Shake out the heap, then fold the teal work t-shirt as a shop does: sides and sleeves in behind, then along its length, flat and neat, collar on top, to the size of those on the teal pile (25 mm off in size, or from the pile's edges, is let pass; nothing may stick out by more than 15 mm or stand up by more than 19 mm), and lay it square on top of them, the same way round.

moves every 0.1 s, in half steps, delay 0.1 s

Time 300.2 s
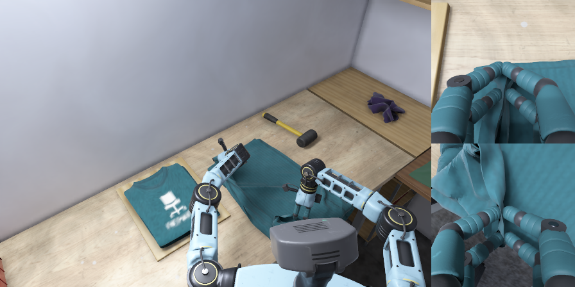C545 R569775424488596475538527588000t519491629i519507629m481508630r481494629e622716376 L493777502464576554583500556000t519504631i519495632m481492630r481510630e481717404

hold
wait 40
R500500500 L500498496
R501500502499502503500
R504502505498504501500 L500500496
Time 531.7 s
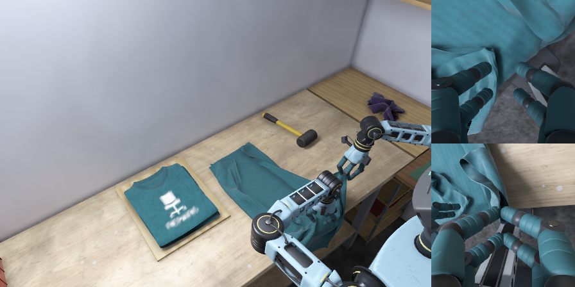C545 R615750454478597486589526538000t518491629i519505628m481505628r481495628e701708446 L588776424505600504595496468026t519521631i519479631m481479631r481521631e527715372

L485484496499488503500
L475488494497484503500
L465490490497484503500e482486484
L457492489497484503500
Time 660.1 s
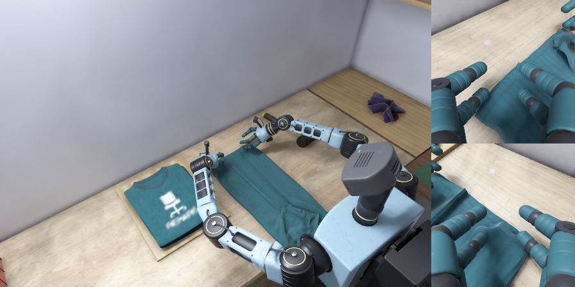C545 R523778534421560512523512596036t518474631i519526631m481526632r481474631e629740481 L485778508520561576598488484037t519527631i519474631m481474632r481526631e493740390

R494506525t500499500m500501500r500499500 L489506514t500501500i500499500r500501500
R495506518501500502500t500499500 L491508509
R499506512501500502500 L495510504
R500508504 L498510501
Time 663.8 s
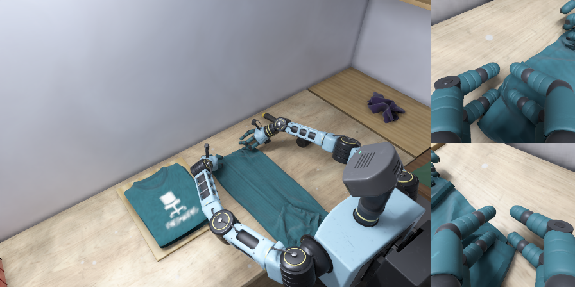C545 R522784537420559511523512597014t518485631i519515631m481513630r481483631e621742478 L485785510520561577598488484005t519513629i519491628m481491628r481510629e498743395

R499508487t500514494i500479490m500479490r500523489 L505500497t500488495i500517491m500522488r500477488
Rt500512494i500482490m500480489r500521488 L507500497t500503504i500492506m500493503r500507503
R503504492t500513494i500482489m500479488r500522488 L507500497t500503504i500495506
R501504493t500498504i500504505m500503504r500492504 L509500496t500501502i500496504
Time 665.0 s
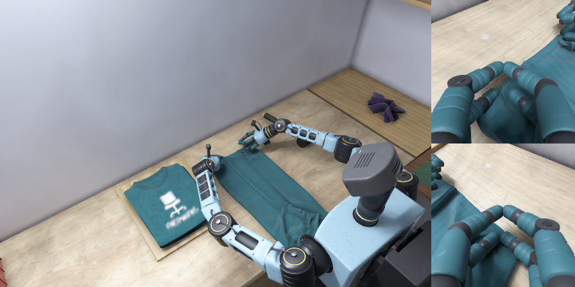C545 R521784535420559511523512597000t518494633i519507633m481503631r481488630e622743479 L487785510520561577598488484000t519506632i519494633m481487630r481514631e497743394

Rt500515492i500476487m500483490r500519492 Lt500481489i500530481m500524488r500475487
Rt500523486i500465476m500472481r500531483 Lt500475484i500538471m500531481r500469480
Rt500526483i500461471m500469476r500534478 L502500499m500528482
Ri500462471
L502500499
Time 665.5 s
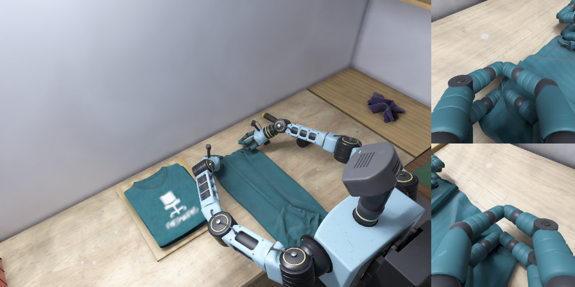C545 R521784535420559511522513597000t518496631i519506633m481500630r481491630e622743479 L487785510520561577598487484000t519504631i519495632m481493628r481509629e497744394

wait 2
R501504497t500522486i500464474m500472479r500530481 L502498499
R501502497t500520488i500468478m500476483r500526485 L501496497
R501496497t500514492i500476485m500483489r500521490 L503490497
R503490497t500503497i500491494m500498497r500509497 L505484496
R503486497t500494500i500504498m500509501r500500501 L505480496
R503482497t500494500i500505499m500509501r500499501 L504480494
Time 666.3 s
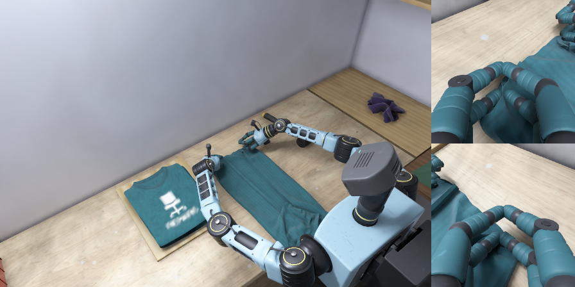C545 R521784535420560511522513597000t518495631i519506633m481502630r481491630e623742479 L487784510520561577598488484000t519504631i519495632m481493628r481509629e496743393

R503482497t500492500i500508499m500510501r500494501 L504482494
R504482498r500495500 L504484494
R503484501t500492500i500508500m500508500r500492500 L504486494
R503484503t500495500r500495500 L504486494
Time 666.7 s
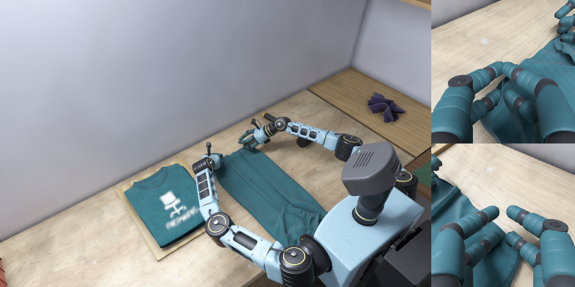C545 R521781535420560511522512597009t518487631i519512631m481512631r481487631e624741479 L487781509520561577598488484000t519504631i519495632m481493628r481509629e495742392

R503486503t500493500i500508500m500508500r500492500 L504486494
R504486505 L505486496
R505488506t500493500i500507500m500508500r500492500 L503488497
R506490508i500505500 L503490497
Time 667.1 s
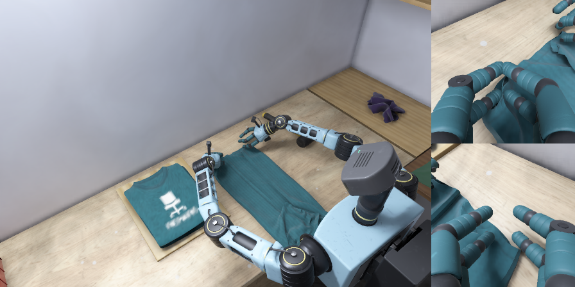C545 R521779536420560511522513597024t518480631i519520631m481520631r481480631e623740480 L488779509520561577598488484000t519504631i519495632m481493628r481509629e494741391

R505492506t500495500i500505500m500505500r500495500 L503492497
R504492505 L503494497
hold
R504496498 L503496497
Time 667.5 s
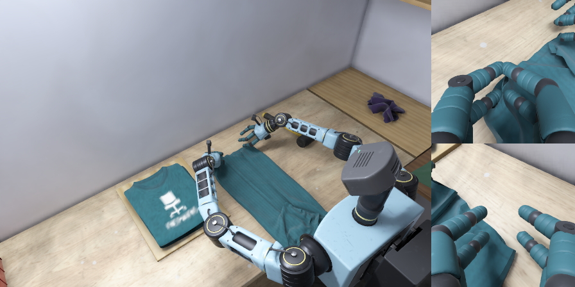C545 R522778538420560511522513597036t518474631i519526631m481526631r481474631e622739479 L488778509520561577598487484000t519504631i519495632m481493628r481509629e493741391

hold
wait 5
R504500494
hold
hold
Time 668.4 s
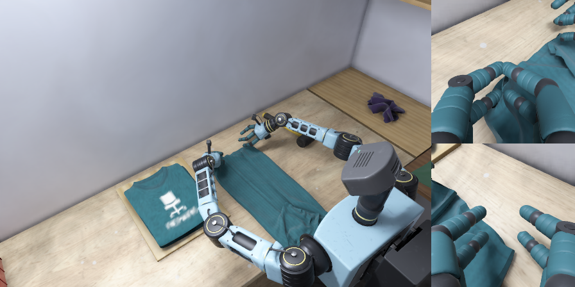C545 R522778538420560511522512597037t518473631i519527631m481526631r481473631e622739479 L488777509520561577598487484000t519504631i519495632m481493628r481509629e493741391

R504498498
L501498497
hold
L501500497
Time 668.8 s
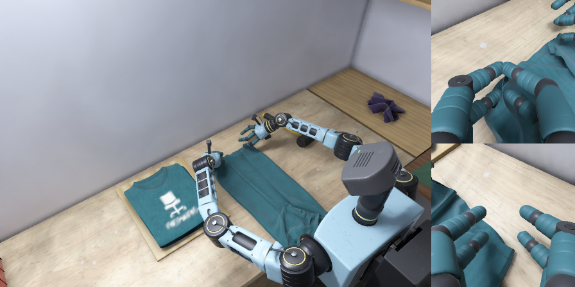C545 R522778538420560511522513597037t518473631i519527631m481526631r481473631e622739479 L488778509520561577598487484000t519504631i519495632m481493628r481509629e493741391

hold
L501504497
L501508497
L500514500
L500520500
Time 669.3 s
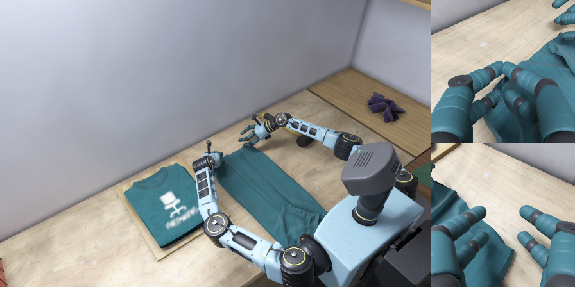C545 R522778538420560511522512597037t518473631i519527631m481526631r481473631e622739479 L488778509520561577598487484000t519504631i519495632m481493628r481509629e494741391

L498522501
L497522499
L497518499
L498514501
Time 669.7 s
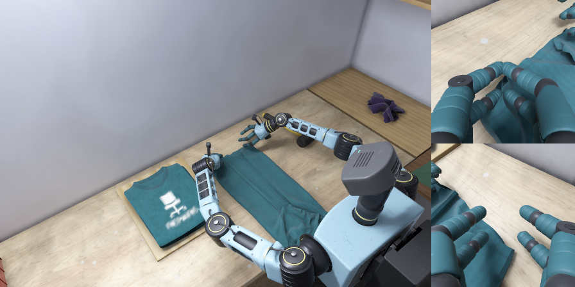C545 R522778538420560511522512597037t518473631i519527631m481526631r481473631e622739479 L487782509520561577598487484000t519504631i519495632m481493628r481509629e495742392

L497508499t500479487i500534475m500525485r500474484
L497502499t500489493i500520487m500515493r500484492
L497500499t500504499i500499497m500499501r500499500
L496498500t500509500i500491499m500494503r500505502
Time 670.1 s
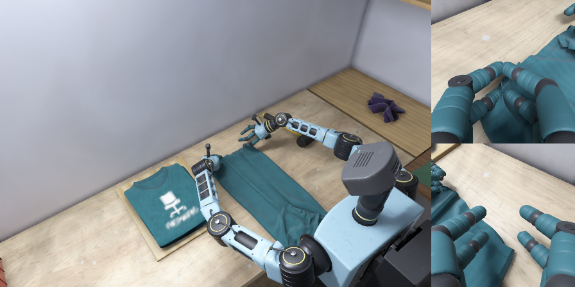C545 R522778538420560511522512597037t518473631i519527631m481526631r481473631e622739479 L486784510520561577598487484000t519505631i519495632m481492629r481509629e496743393

L496498500t500510501i500489500m500490503r500508502
L493498499t500508501m500490502r500509502
L494496496t500507500i500492500m500492501r500508501
L494496496m500494500r500505500
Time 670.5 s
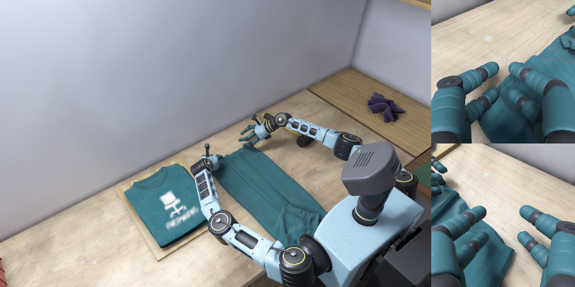C545 R522778538420560511522512597037t518473631i519527631m481526631r481473631e622739479 L485784510520561577598487484012t519515631i519486631m481485631r481515631e497743395

L494496496t500506500i500493500m500493500r500505500
L495498498t500504500i500495500m500496500
L497498497t500504500i500495500m500496500r500504500
L497496497m500498500
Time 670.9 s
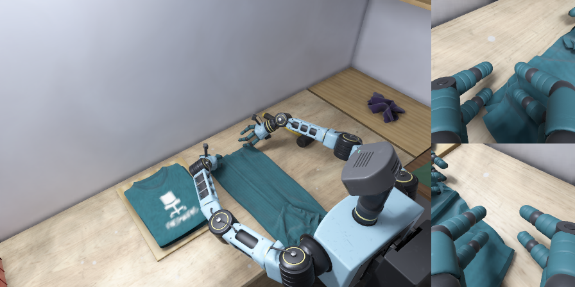C545 R522778538420560511522512597037t518473631i519527631m481526631r481473631e622739479 L484784510520561577598487484026t519521631i519479631m481478631r481521631e498743395

L498492496
L498486496
L498478496t500501500i500499500r500501500
L498472496
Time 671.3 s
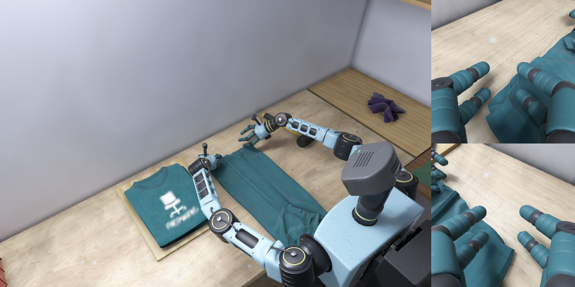C545 R522778538420560511522512597037t518473631i519527631m481526631r481473631e622739479 L483783510520561577598487484031t519523631i519477631m481476631r481523631e498742396

L500468496
L501470497
L503476497
L503484497
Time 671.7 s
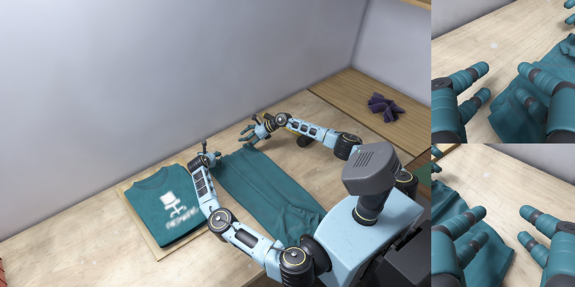C545 R522778538420560511522512597037t518473631i519527631m481526631r481473631e622739479 L483779510520561577598488484032t519524631i519476631m481476631r481524631e497740395

L503490497
hold
hold
L503496497
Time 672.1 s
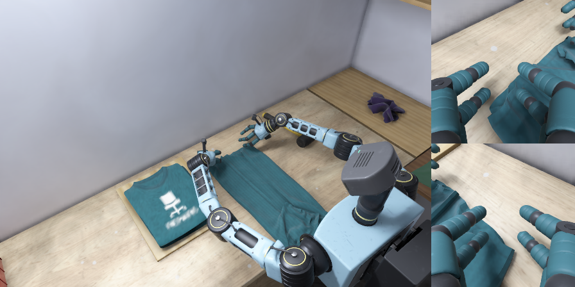C545 R522778538420560511522512597037t518473631i519527631m481526631r481473631e622739479 L483777511520561577598487484032t519524631i519476631m481476631r481524631e496739395

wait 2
R502496495496504500500 L502496495498496496500
R502496495491508500500 L502496495497492493500
R503492497481516502500 L502494495494484483500
R505490496472524502500 L502492495490476474500i500499500m500499500r500501500
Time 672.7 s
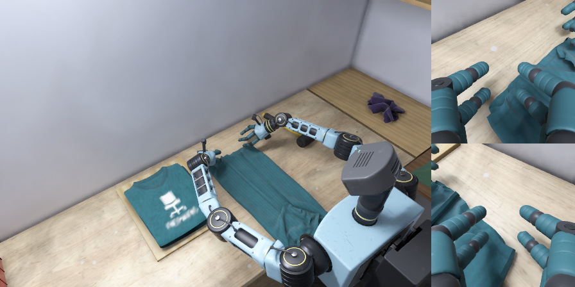C545 R522778538421560511524515596037t518473631i519527631m481526631r481473631e622739480 L483776510520561577598486486032t519524631i519476631m481476631r481524631e496739395

R506486495461534500500 L501488493485464463500
R508482494452544496500 L501484488480456456500
R510480493448552493500 L501480484477448454500
R512476492449556490500 L502478481473444455500t500501500
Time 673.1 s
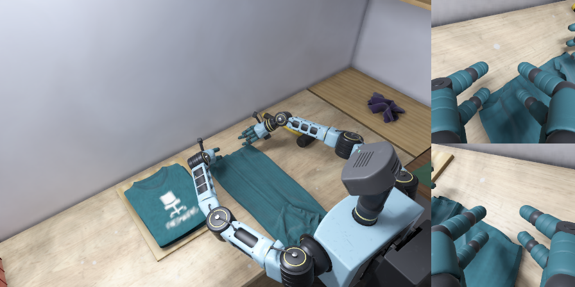C545 R523776538422562512540533586037t518473631i519527631m481526631r481473631e624738480 L482775510518563575594467505033t519524631i519475631m481475631r481525631e495738394

R516476491452560487500 L502476479470440459500
R517474490454562486500t500499500m500501500 L503476479469438461500t500501500i500499500m500499500r500501500
R517472490458566484500 L503476477469434466500
R517472490460568485500 L503476477470432468500t500501500
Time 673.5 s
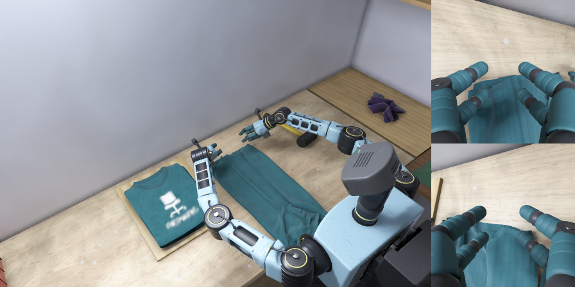C545 R525773537431570517566551555038t518473631i519527631m481527631r481473631e625732482 L482772507510572569576450541034t519525631i519475631m481475631r481525631e494732394

R517472490463570486500 L502476475471430469500
R516474491466572487500 L503478477474428472500r500501500
R516476491466572489500 L501480478477428473500
R516478491469574490500i500501500r500499500 L501482478479426474500i500499500m500499500
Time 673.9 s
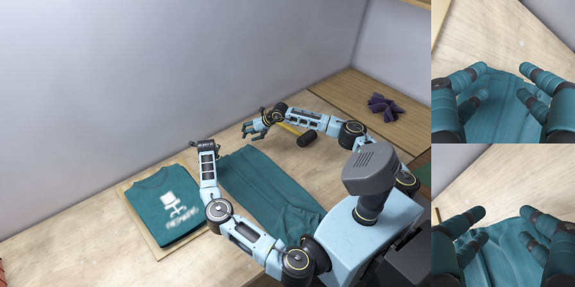C545 R528769536445580525584553513038t518472631i519527631m481527631r481473631e624725482 L482769503499582558544448574036t519526631i519474631m481474631r481526631e494726395

R514482492470574496500 L502484479484426474500
R514484492473574499500 L502486481488426475500
R510486493474574505500 L502488486493426475500
R510490493473574508500 L501490488496426473500t500501500r500501500
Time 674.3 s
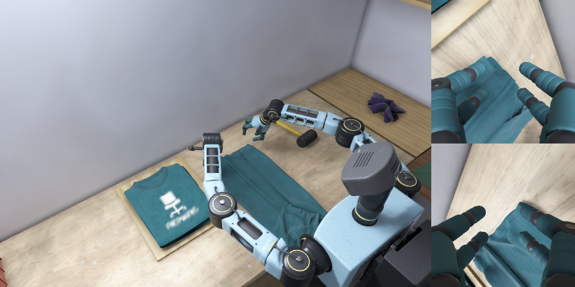C545 R530766535459586530581549468039t518472631i519527631m481527631r481473631e619720480 L481766500490588546501453588036t519526631i519473631m481474631r481526631e497722398

R506494495474572514500 L502496490503426472500
R505498496473572519500m500501500e488492492 L504498494508428470500i500499500m500499500
R503500497473572523500 L502500495510428469500
R503502497471572524500 L501502497511428466500t500501500
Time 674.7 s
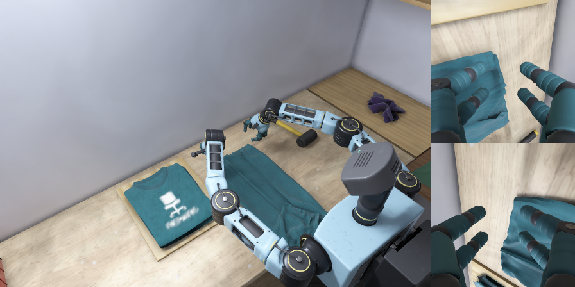C545 R531765534466588532556546431039t518472631i519528631m481527631r481472631e617718479 L481765499486590541457457579037t519527631i519473631m481474631r481527631e498720399

R503504497471572524500 L501504497511428466500
R503504497471570524500t500499500i500501500r500499500 L503504497512428468500r500501500
R501506497474570525500 L503504497512428468500
R503506497474570525500 L503506497512428468500
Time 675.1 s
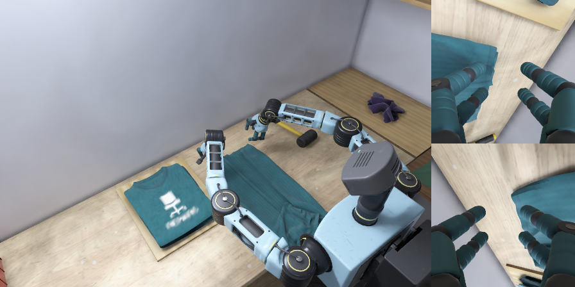C545 R531766534466589531516538409039t518472631i519528631m481528631r481472631e617718479 L481766499486590541422465551039t519528631i519473631m481473631r481527631e498721399

R503506497474572525500 L503506497512428468500
R503506497472572526500m500501500 L503508497512428468500t500501500i500499500m500499500r500501500
R501508497471572524500 L501508497514428467500
R501508497471570524500 L501508497514428467500
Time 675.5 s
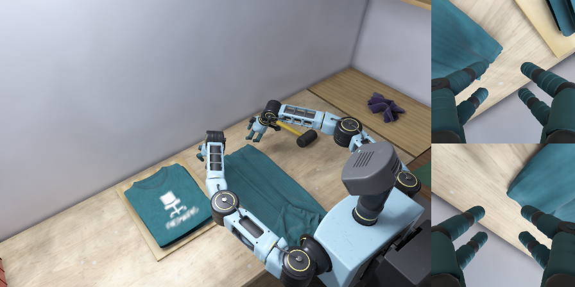C545 R531767534466588532473523407041t518471631i519528631m481528631r481472631e617719479 L481767499486590541403479512039t519528631i519473631m481473631r481528631e498722399

R501510497473570523500 L501508497513428466500m500499500
R503508497474570525500 L503510497512430468500
R503508497477562522500 L503508497509438472500
R504506498480552518500 L503508497509448476500
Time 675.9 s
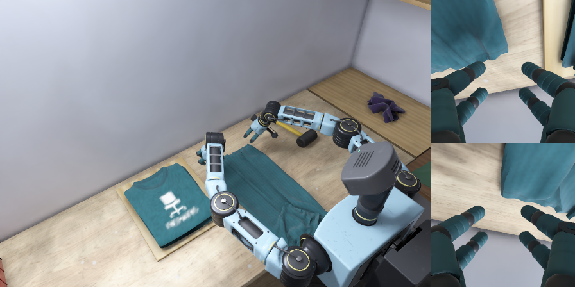C545 R531769534466589531435502424041t518471631i519528631m481529631r481472631e617720479 L481769499486590542405499470040t519529631i519472631m481472631r481528631e498723399

R504504498486536513500 L503504497505462482500
R503502497491524509500 L500502496504474489500
L500500496502486495500
R503500497499506503500
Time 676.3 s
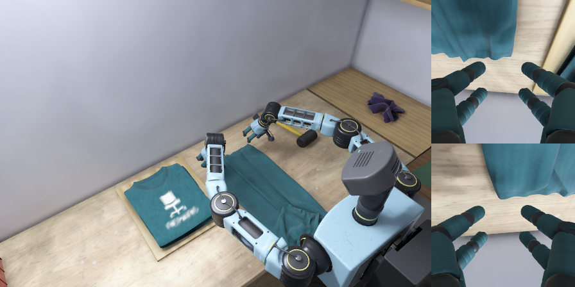C545 R531770534466589531419489442041t518471631i519528631m481529631r481472631e617720479 L481770499486590541416511447040t519529631i519472631m481472631r481528631e498724399

hold
hold
hold
R502502499 L502502499
R501508502t500501500i500498500m500498500r500502500 L501508502t500499500i500502500m500502500r500498500
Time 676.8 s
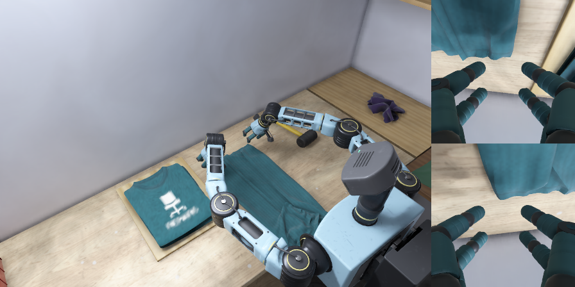C545 R531770534466588532418488445041t518471631i519528631m481529631r481472631e617720479 L481770498486590541418512445040t519529631i519472631m481472631r481528631e498724399

R500518504t500504500i500493499m500493499r500507499 L498518505i500501500m500501500r500499500
R499526507t500501500i500499500m500499500r500501500 L495526509i500502500m500502500r500498500
R497530508t500504499i500494499m500494499r500506499 L493532508t500496499i500507498m500507498r500493498
R497532508500500500500t500501500i500499500m500499500r500501500 L495532509t500497500i500502500m500502500r500498500
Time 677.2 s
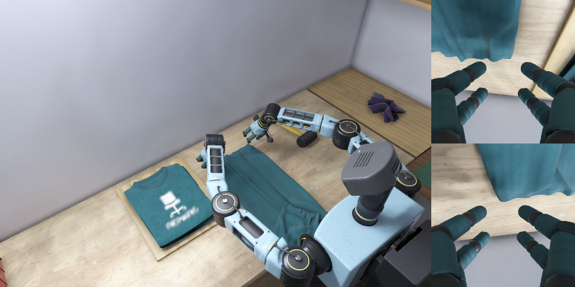C545 R531773535466588532418488445035t518474631i519525631m481525631r481475631e616722479 L481773500486590541417512445039t519528631i519473631m481473631r481527631e500725401

R498530505i500501500m500500501r500500501 L495530504t500496500i500506499m500506499r500494499
R500528504i500500501m500500501r500500501 L497528503t500501500i500499500m500499500r500501500
R501526502t500501500i500501500r500499500 L499526503t500499500i500499500
R500524500 L500526500
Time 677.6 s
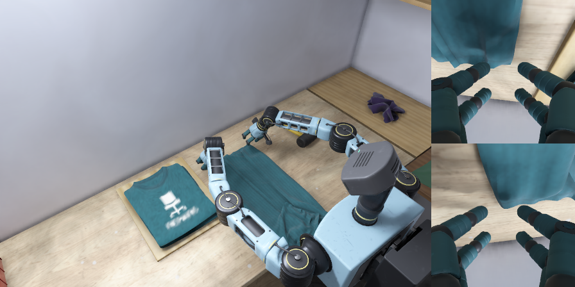C545 R530778537466589531418488445033t518475631i519524631m481525631r481476631e613725478 L480778501486590541417512445030t519524631i519478631m481477631r481523631e502727403

R501522497 L502522499t500499500
R501520497 L501520497
R503520497 L502518495
R503518497 L502518495
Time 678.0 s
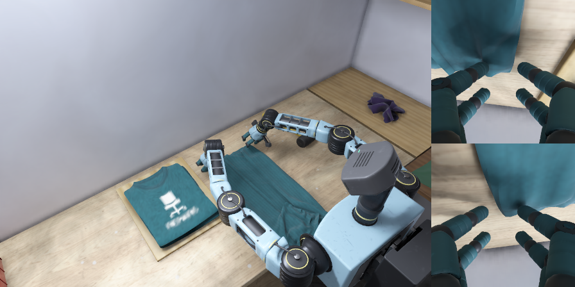C545 R530782538466589532418488445033t518476631i519524631m481524632r481476631e612727477 L479782502486590541417512445032t519524631i519476631m481475631r481525631e504729404

R503512497 L502514495
R503508497
L503502497
hold
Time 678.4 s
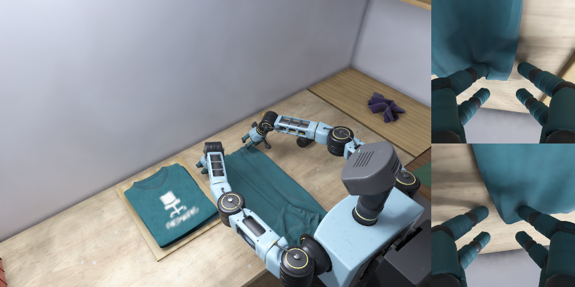C545 R530785538466588532418488445032t518476631i519524631m481524632r481475631e612728477 L479785502486590541417512445032t519524631i519476631m481475631r481525631e504731404

hold
Rm500498499 L504502498
R500502496t501504500i500494499m500492498r500507499 Lt500496499i500507499m500507499r500494499
R499504494t501511497i500482495m500481494r500518495 L506502499t500488497i500518495m500518495r500482495
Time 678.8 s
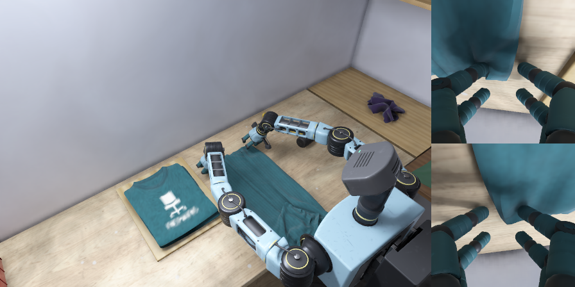C545 R530785538466588532418488445032t518476631i519524631m481523631r481476631e611728476 L479785502486590541417512445032t519524631i519476631m481475631r481525631e504731404

R497504495t500514496i500478493m500478492r500522493 L506502499t500486496i500521493m500521493r500479493
R497504495t500519492i500472487m500472486r500528487 L506502499502500499500t500482493i500527488m500527488r500473488
R497500495t500511497i500485494m500485494r500515494 L506500499t500488496i500517493m500516493r500484493
R498498492500500500500t500502501i500499501m500497500r500503500 Lt500492498i500510496m500510497r500490497
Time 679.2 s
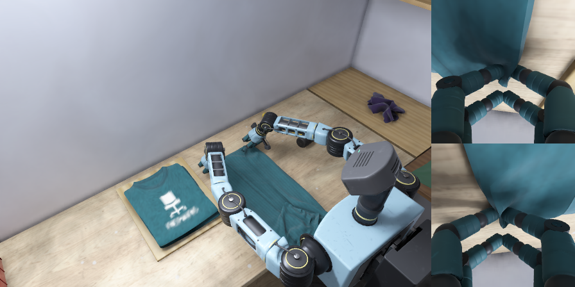C545 R529786537466589532418488445000t518489627i519505625m481504625r481494626e611729476 L480786502486590541418512445000t519511627i519494625m481495625r481506625e505731404

R498500492t500503500i500497500m500496499r500504499 L506500499t500491498i500510496
Rt500504499i500495499m500494498r500506498 L506500499t500491497i500512495m500511496r500489496
R499500494t500506498i500493497m500491497r500509496 L506500499t500489496i500515493m500514493r500486493
R499500494t500508497i500490496m500489495r500512495 L505500497t500488495i500516492m500515492r500485492
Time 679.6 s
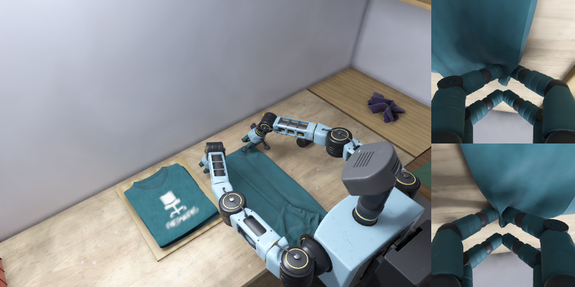C545 R528786537466589532418488445000t518489628i519506627m481505627r481493627e610729476 L481786503486590542417513445000t519510628i519494627m481495627r481506627e505731405

R499500494t500512495i500485493m500484492r500516492 L505500497t500486494i500518491m500517491r500483491
R497500495t500515493i500481489m500480488r500521488 L506500499t500485493i500520489m500519489r500482490
R497500495t500518491i500477486m500477485r500524485 Lt500484493i500521488r500481489
R497500495t500519491i500477485m500476484r500525484 L506500499t500482491i500524485m500523486r500478486
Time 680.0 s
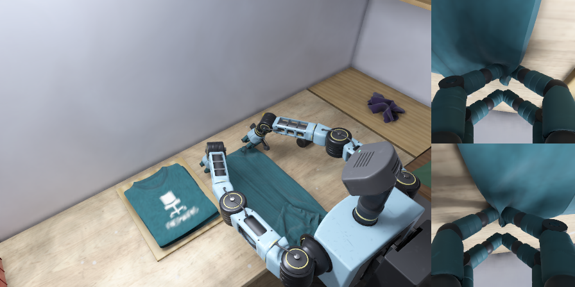C545 R528786536466589531418488445000t518490628i519505627m481504627r481493628e610729475 L481786503486590542417513445000t519510629i519494627m481495627r481505627e506731405

R499500494 Lt500481490i500525484m500524485r500476485
hold
R500500496t500519490i500476485m500476484r500525484 L504500498m500524484
hold
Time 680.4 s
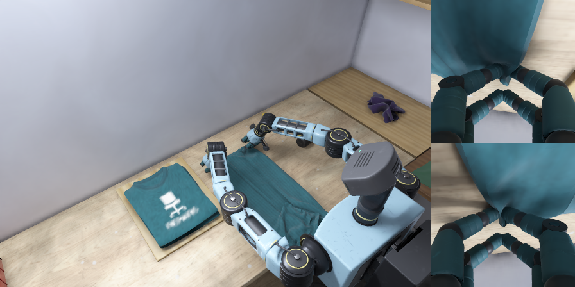C545 R527786536466589532418488445000t518490629i519505627m481504627r481494627e609729475 L482786503486590542418513445000t519510629i519494627m481495627r481505627e506731405

Lr500476484
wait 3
R503496497499500503500 L503496497502500499500t500481490
R504490498498500505500 L500490496504502498500
R504480500495498509500 L500478496509502496500
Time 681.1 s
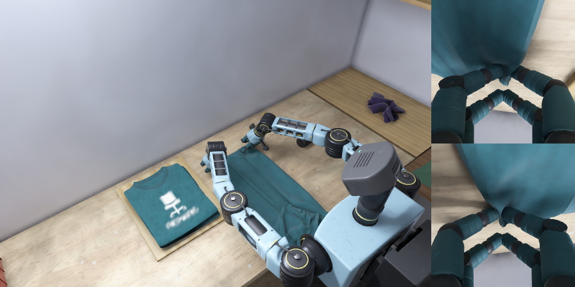C545 R527786536466589531418488445000t518490629i519505627m481503627r481494628e609729475 L482786504486590542418513445000t519510629i519494627m481495627r481505627e506731405

R507470501494498511500t500514494i500483491m500482490r500519490 L499470494513502494500
R507464501494496516500t500508497i500491496m500490495r500510495 L499464494516502492500
R509464500495494518500t500507497i500492497m500492496r500509496 L499464494516504491500
R507466501497492517500m500491496 L497464495516506491500
